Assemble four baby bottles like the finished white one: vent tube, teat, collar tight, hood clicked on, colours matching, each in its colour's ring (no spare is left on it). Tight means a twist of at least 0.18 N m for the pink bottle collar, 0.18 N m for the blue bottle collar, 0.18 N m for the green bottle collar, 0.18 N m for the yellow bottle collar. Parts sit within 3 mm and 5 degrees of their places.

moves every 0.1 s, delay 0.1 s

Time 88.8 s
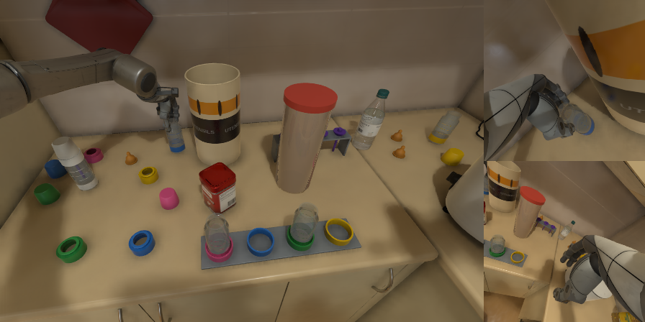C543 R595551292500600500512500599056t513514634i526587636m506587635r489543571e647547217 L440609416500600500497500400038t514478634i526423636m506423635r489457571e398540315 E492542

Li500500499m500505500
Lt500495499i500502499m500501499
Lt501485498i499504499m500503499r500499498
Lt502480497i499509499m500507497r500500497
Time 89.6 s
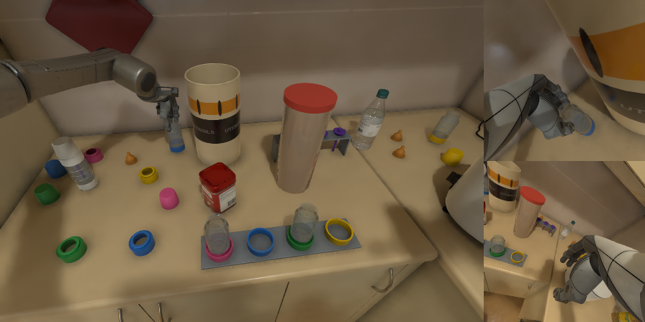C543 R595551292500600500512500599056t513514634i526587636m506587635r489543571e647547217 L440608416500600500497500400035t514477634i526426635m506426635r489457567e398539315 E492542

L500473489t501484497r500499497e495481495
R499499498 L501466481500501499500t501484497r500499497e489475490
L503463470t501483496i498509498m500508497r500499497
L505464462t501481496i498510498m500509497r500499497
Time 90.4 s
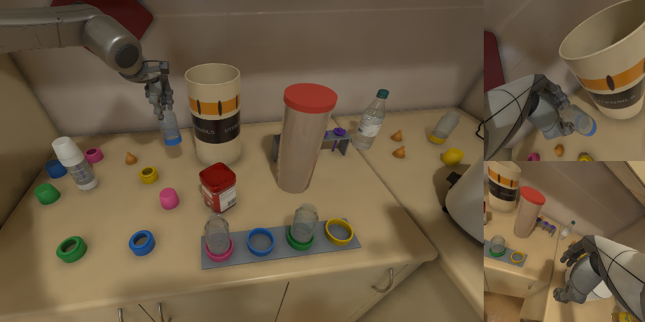C543 R595552292500600500511500599056t513514634i526587636m506587635r489543571e647547217 L445583392500600502496502400034t514477634i526426635m507427635r489455561e385516301 E492542

L520478455t501480495
L522481455t501480495e501477488
L524483455t501480495
L527486456t501480495
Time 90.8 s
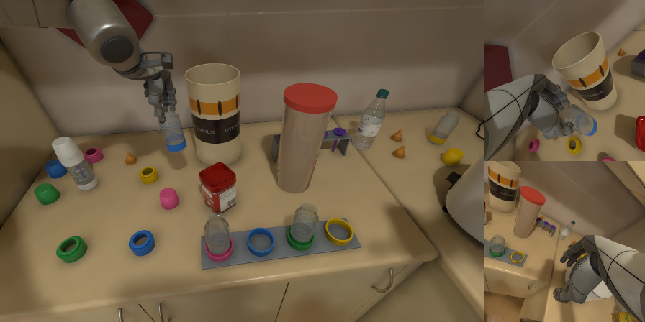C543 R595552292500600500511500599056t513514634i526587636m506587635r489543571e647547217 L454574373500600502496502400034t514477634i526426635m507427635r489453560e384505295 E492542

L530489457499499500500t501480495
L532491458t501480495
L535495460499499501500t501480495
L537498461498499501500t501480495e528482507
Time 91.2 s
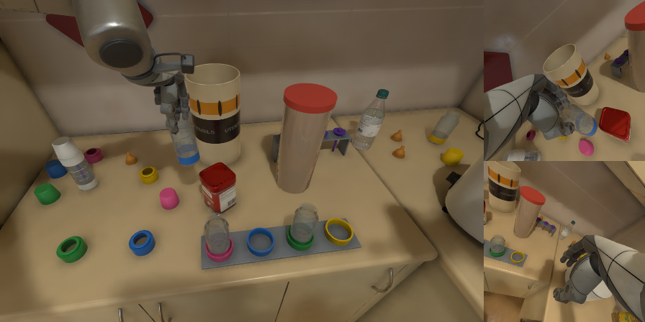C543 R595552292500600500511500599056t513514634i526587636m506587635r489543571e647547218 L468570355500600502497502400034t514477634i526426635m507427635r489453560e390498294 E492542

L538501463499499500500t501480495
L539504465499499500500t501480495
L540507466499499500500t501480495
L540511468t500480495
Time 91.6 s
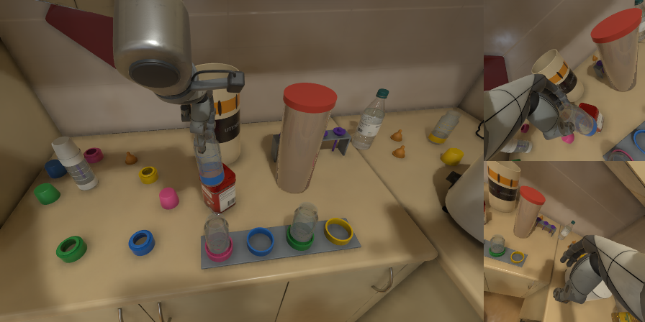C543 R595551292500600500512500599056t513514634i526587636m506587635r489543571e647547218 L485571340500600501499501400034t514477634i526426635m507427635r489453560e406491299 E492542

L540516471t500480495
L539521474t500480495e549499516
L534528477500501500500t500480495e548505516
L527533480500502500500t500480495e542512516
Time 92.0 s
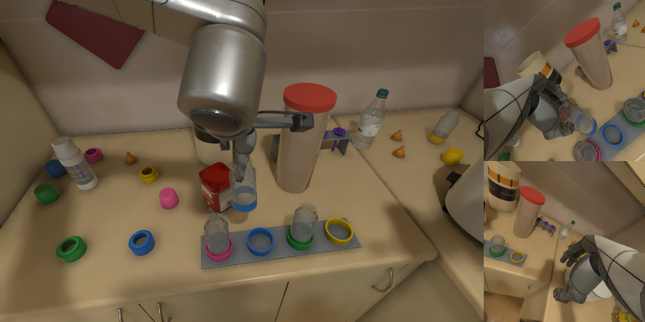C543 R595552292500600500512500599056t513514634i526587636m506587635r489543571e646547218 L502579328500600500500500400034t514477634i526426635m507427635r489453560e427491306 E492542

L517535486500502499500t500480495e532517515
L508533491500502499500t500480495
L502526495t500480495
L500518497t500480495
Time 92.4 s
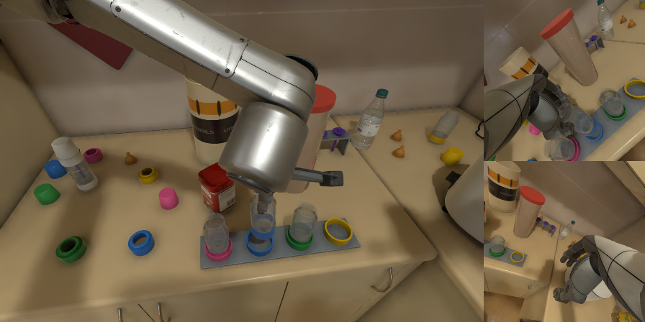C543 R595552292500600500512500599056t513514634i526587636m506587635r489543571e646546218 L509595323500600500497500400034t514477634i526426635m507427635r489453560e437498312 E492542

L500511498t500480496m499509497
L500506499t500480496
L499502499t500480496
Lt500480495
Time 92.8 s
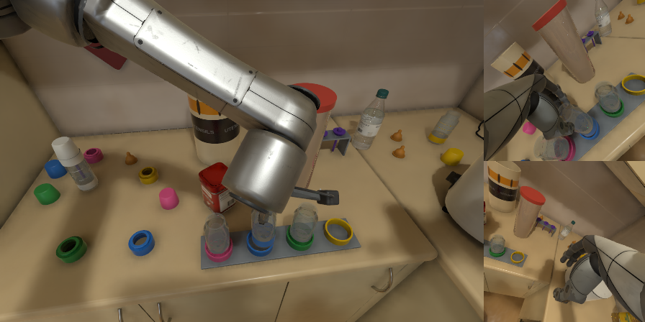C543 R595552292500600500511500599056t513514634i526587636m506587635r489543571e646547218 L510599323500600500497500400034t514477634i525426635m506427635r489453560e438501313 E492542

Lt500480495
Lt500480495
Lt500480495i499511497
Lt500480495
L499500499t500480495
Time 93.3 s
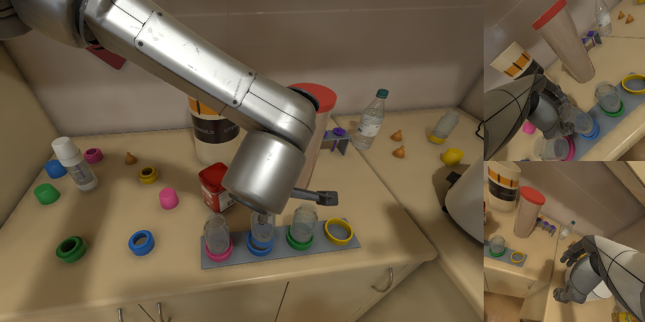C543 R595552292500600500511500599056t513514634i526587636m506587635r489543571e646547218 L510599323500600500497500400034t514477634i526426635m506427635r489453560e438501313 E492542

L499502498501500502500t499480495
L500504498502500503500t499480495
L500504498503500504500t499480495
L500504497502500503500t499480495
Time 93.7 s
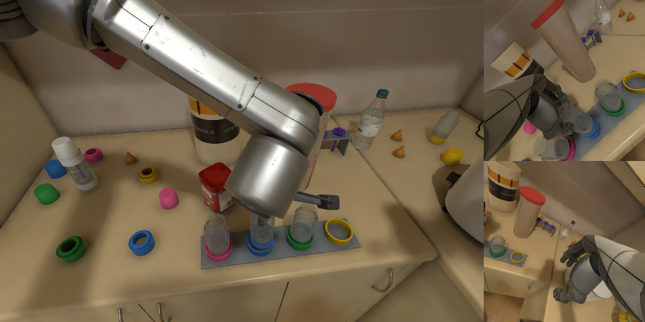C543 R595552292500600500512500599056t513514634i526587636m506587635r489543571e646547218 L510601323497600502497502400034t514477634i526426635m506427635r489453560e443501313 E492542

L500504498t499480495
L499505499t499480495m500508497
L498505499t499480495
L499505498t499480495
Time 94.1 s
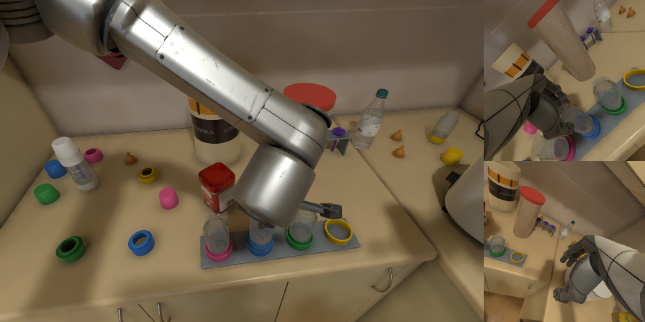C543 R595552292500600500512500599056t513514634i526587636m506587635r489543571e646547218 L510603323495600503497503400034t514477634i526426635m506427635r489453560e444502314 E492542

L499505498t499480495
L499505499t499480495
L499505499t499480495
L499505499t499480495
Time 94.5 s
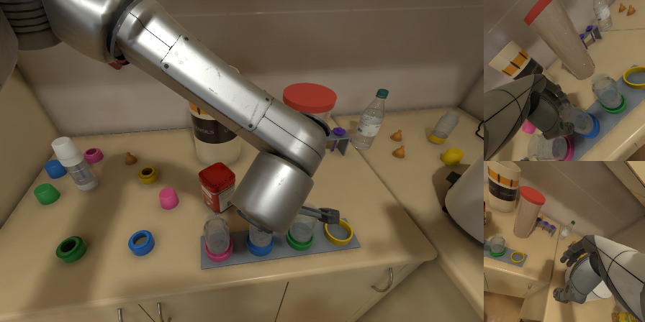C543 R595552292500600500512500599056t513514634i526587636m506587635r489543571e646547218 L510606323495600503497503400034t514477634i526426635m506427635r489453560e445504315 E492542

L499503498t499480495
Lt499480495
Lt499480495
Lt499480495
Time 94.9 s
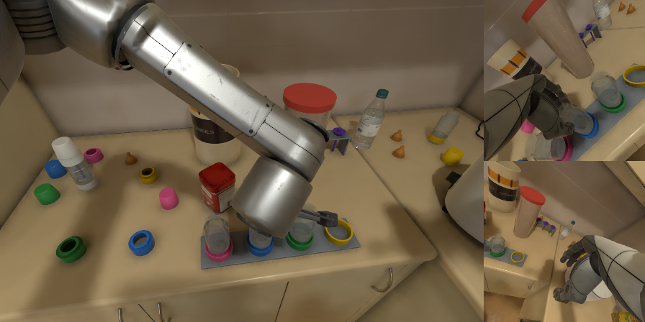C543 R595552292500600500511500599056t513514634i526587636m506587635r489543571e646547218 L510607323495600503497503400034t514477634i526426635m506427635r489453560e445505315 E492542

Rt500501500i499499499m500499500 Lt499482496i499510498m500507498
R498498504500501500500t501504500i499496499m500496500 L499499499t499492499i499504499m500503499
R496497512500503500500t500505500i500498500m500498500 L499498499t500501500i500499500m500499500
R495500523500503500500t500500501i500500501e504483521 L499497499
R493505533500503500500t500501500i500499500m500499500 L499497499m500499500
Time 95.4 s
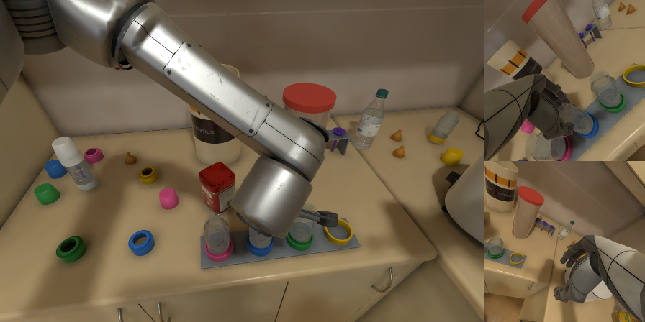C542 R594551297499600500514500599049t513518634i526584635m506584635r489543571e647542223 L510606323495600503497503400037t514479634i526425636m506426635r489453560e445504315 E492542

R492509542500504500500t500506499i500497499m500496499r500500499 L499492499t500501500i500499500m500499500
R492512547501505499500t500501500i500499500m501500500r501500500 L499484499t500501500i500498500m500498500
R492514549501504499500m501500500r500500501 L497476497500497500500t499505500i500493500m500494500r500501502
R492514549502504500500t500498500i500500501r500500501 L494471493500494500500t499507500i500491500m500490500r500502505e496479489
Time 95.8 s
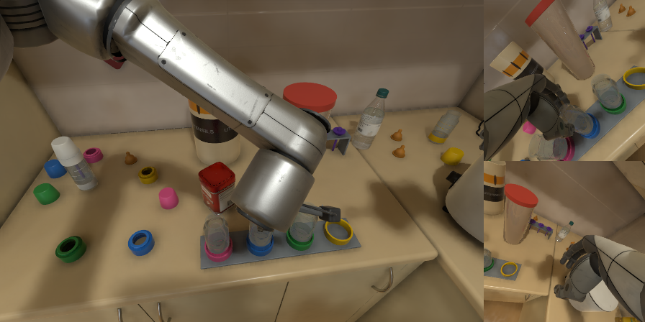C543 R591556316500600499520501598046t514520634i526583635m507583635r490543571e648528239 L509601322495600503497503400040t514480634i526423636m506424635r489453560e443500313 E492542

R492514549502504500500i500499500 L487468485501489500500i499492500m500490500r500501506
R493515549502504500500 L478465478501484499500t500502500r500501506
R493516550502505500500 L472464475500482499500r500501505
R492516550502505500500 L467464475500480500500i500499500r500502504
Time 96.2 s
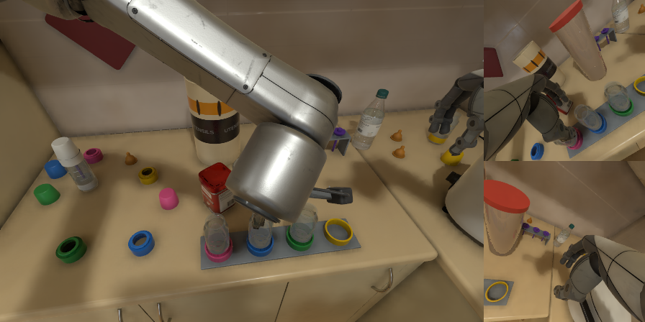C543 R588563338500600499526501596047t513519634i525582636m507583635r489543572e645519258 L503587315496600504516504401056t513486634i525414636m506413635r489455567e438489305 E492542

R492516550501504500500 L464466476500480500500r500501503
R493516549501504500500e484489544 L462467477500480500500m501500500e475477477
R494517549502505499500 L460468478500480500500e471479476
R494516549502505499500 L459468479500481500500e466483475
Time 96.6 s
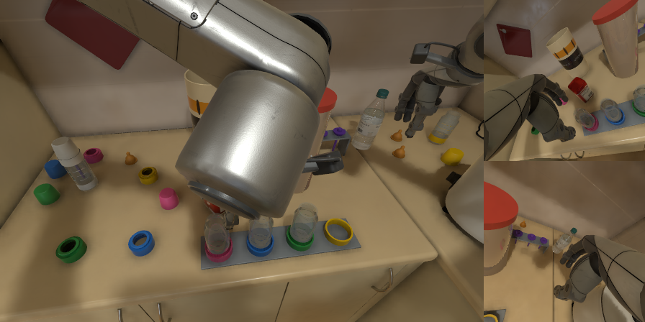C543 R585571361499600498533502594047t513519634i526582636m507583635r489543572e638514278 L487572305496600503545505411056t513485634i525414636m507413635r489456571e427478295 E492542

R494518549502505500500 L458469482499482500500e461487474
R494519549502505500500 L456469484499482500500e458490473
R494520549502505500500 L455470486500482500500e456494472
R494521548502506500500 L454471488500482500500e455498470
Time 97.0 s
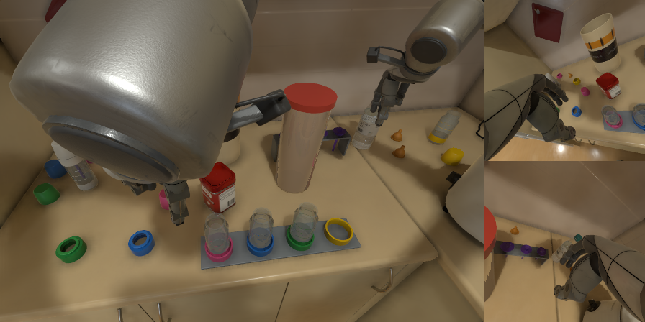C543 R583580383500600499540501592047t513519634i526582636m507583635r489543572e629514297 L469559298497600503568504426056t513485634i525414636m507413635r489456571e408473282 E492542

R494522547502506499500 L453472489499483500500e454503468
R494524545502506499500 L452473491499483500500e455504464
R495526539501506500500 L450475494500484500500e459504458
R496526531502505500500 L449477496500485500500e461508457
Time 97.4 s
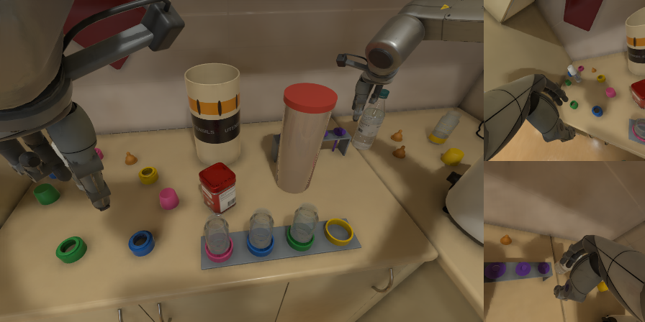C543 R581590403500600499548501588047t513519634i526582636m507583635r489543572e617519313 L449547294498600502584503446056t513485634i525414636m507413635r489456571e388474264 E492542

R498522519502504500500 L449479497499486500500e465511458
R499518509 L448481499500487501500e467516464
R499512503 L447484502500487501500e468523472
R499508500501501499500 L446488505500488500500e470526476
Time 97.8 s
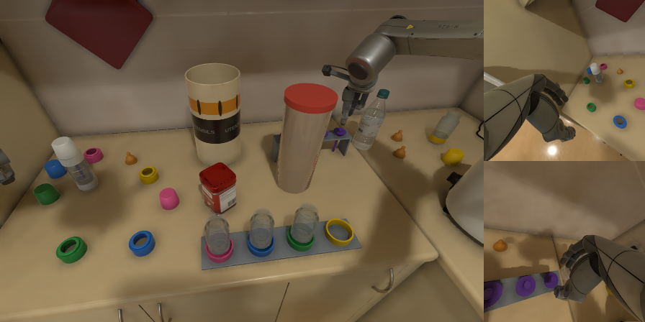C543 R580600411499600499552501585047t513519634i526582636m507583635r489543572e613524318 L427538294499600501593501464056t513485634i525414636m507413635r489456571e372482247 E492542

R499504499 L445494508500489501500e475522476
L445500510500490501500e481518476
L447508512500492501500e483520481
L450516513500493501500e484523488
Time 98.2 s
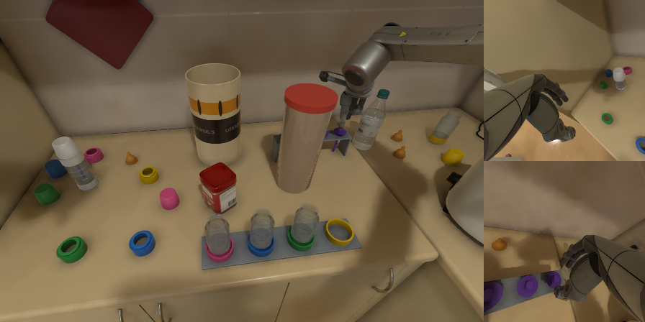C543 R580602411500600500553500585047t513519634i526582636m507583635r489543572e612524319 L404536298501600500598500479056t513485634i525414636m507413635r489456571e363492236 E492542

L455526514500495501500e485523493
L461535514500496501500e487521496
L471540511e491516499
L480541508501498501500e493514503
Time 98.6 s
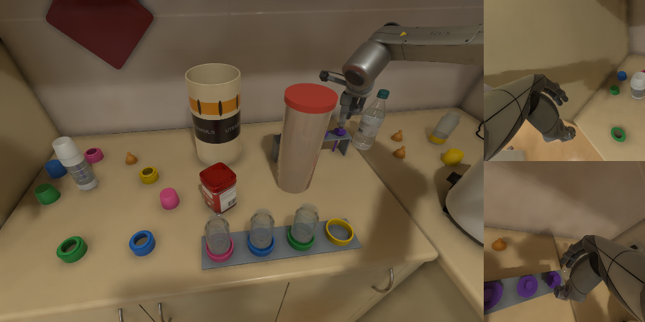C543 R580602411500600500553500585047t513519634i526582636m507583635r489543572e613524319 L386549304501600499599499486056t513485634i525414636m507413635r489456571e357501233 E492542

L488536504
L494528501501499501500
L498519500
L500513499
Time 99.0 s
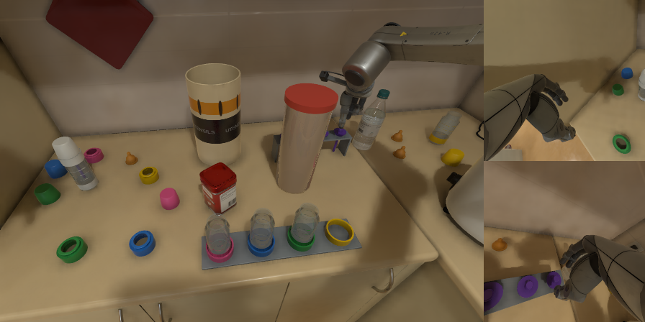C543 R580602411500600500553500585047t513519634i526582636m507583635r489543572e613524319 L381564306500600500599500488056t513485634i525414636m507413635r489456571e355505234 E492542

L500507499
hold
L500500499
hold
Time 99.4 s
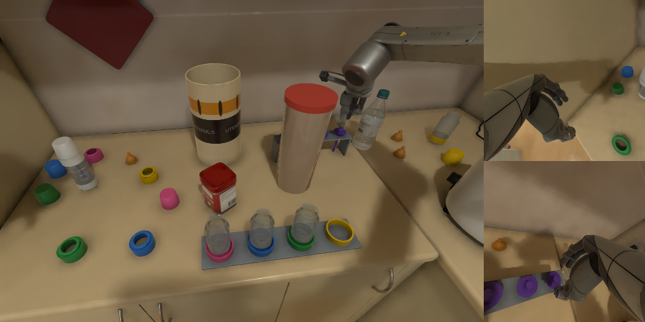C543 R580602411500600500553500585047t513519634i526582636m507583635r489543572e612524319 L381566307500600500599500488056t513485634i525414636m507413635r489456571e355506234 E492542

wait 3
R501499499
L501499499
R501499499
hold
hold
R501507499
R501515499
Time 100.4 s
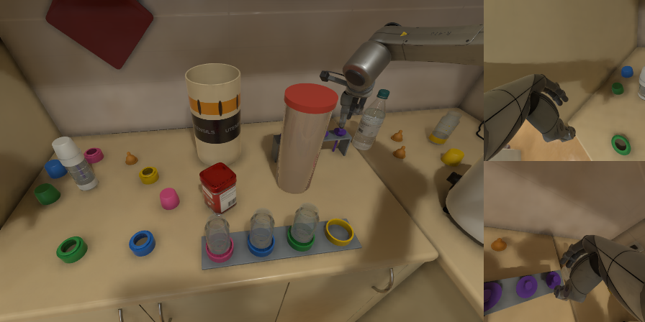C543 R581602412500600500553500585047t513519634i526582636m507583635r489543572e613525319 L381566307500600500599500488056t513485634i525414636m507413635r489456571e355505235 E492542

R501520500500500501500
R500520499t500501500i500498500m499499500
R500515499t501504500i500495500m499495500
R500509498i500495500
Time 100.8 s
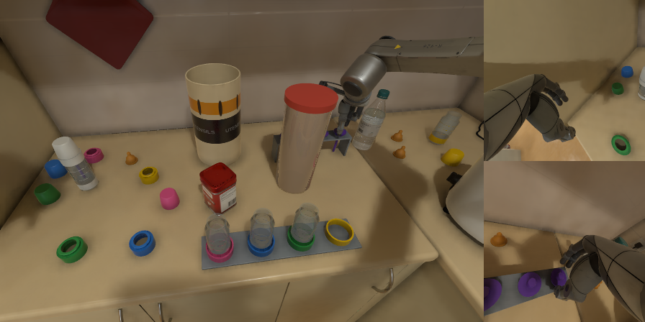C543 R581611412499600500553501585046t513519634i526581636m507582635r489543572e612529321 L381566307500600500599500488056t513485634i525414636m507413635r489456571e355505235 E492542

R500503498t501504500i500495500m500496500
Rt500503500i500496500m500496500
Rt500503501m500496501
Rt499500500i500499500m501500500
